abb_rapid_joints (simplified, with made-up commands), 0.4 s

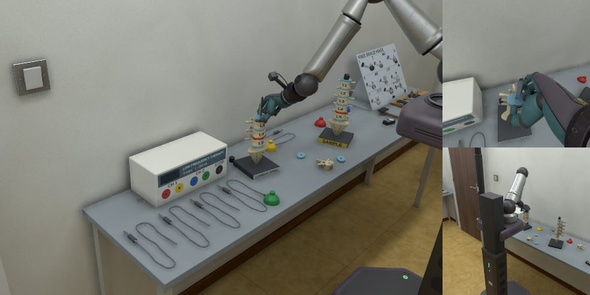R joints -18 53 18 102 61 -38 2, 590 259 207, 31 41 -86, 79 -61 0, 19, tips 18 23 106, 17 69 108, 6 44 68, -10 41 60, -21 40 55. Torso joints 795. Base. Camera -308 1357 817, 62 -63 -46, -70 -72 4
MoveAbsJ [-18.4,53.0,17.7,101.5,61.4,-38.1,2.1], v10, fine, tool0;
g_MoveTo 18.7;
Set_thumb [17.5,22.9,106.2];
Set_index [16.9,69.4,107.7];
Set_middle [6.3,43.7,68.3];
Set_ring [-10.0,41.3,60.5];
Set_little [-21.2,40.5,54.9];
Set_torso [795.0];
Set_base [0.0,0.0,0.0];

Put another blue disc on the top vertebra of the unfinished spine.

MoveAbsJ [-18.5,54.3,17.6,101.1,60.2,-38.6,3.2], v30, fine, tool0;
g_MoveTo 15.9;
Set_thumb [17.1,24.6,106.0];
Set_index [17.0,66.3,106.6];
Set_middle [6.3,43.7,68.4];
Set_ring [-10.1,41.3,60.4];
Set_little [-21.4,40.4,54.1];
Set_base [0.0,-0.1,0.0];
